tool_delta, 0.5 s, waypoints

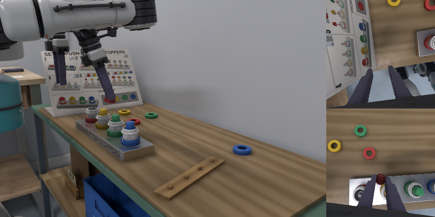R -182 202 977, 29 95 13, 41 0 -91, 23. L -408 179 1148, 1 100 0, 57 -1 -82, 42. Base. Camera 344, 0 25 97, 100 0 0

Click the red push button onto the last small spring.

R441448497500500500489 L499483499500499497500 B500500500
